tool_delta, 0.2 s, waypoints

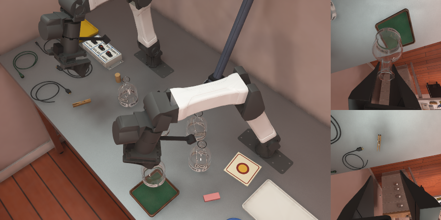R -306 827 826, -25 94 -23, 67 -1 -74, 60. L -47 858 476, -30 95 0, 8 2 -100, 27. Camera 1819, 0 79 62, 100 0 0

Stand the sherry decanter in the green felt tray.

R500500500500500500500 L512523517500501497497
